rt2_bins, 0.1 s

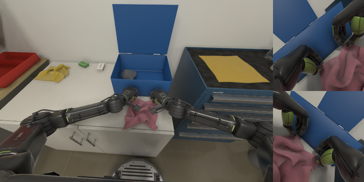R 502 -84 43, 33 20 -92, 88 28 38, 10, tips 15 34 124, 21 59 125, 4 59 125, -12 60 122, -27 62 109. L 515 36 41, 34 -19 -92, -88 28 -38, 10, tips 15 -35 125, 21 -59 126, 4 -60 126, -12 -60 122, -28 -62 110. Base. Head 3 49. Camera 101 3 581, 66 3 -75, 5 -100 0

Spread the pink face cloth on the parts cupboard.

0 128 129 125 128 128 128 228 128 128 128 128 128 128 128 128 128 128 128 128 128 128 128 129 128 125 128 128 128 228 128 128 128 128 128 128 128 128 128 128 128 128 128 128 128 128 128 128 128 128
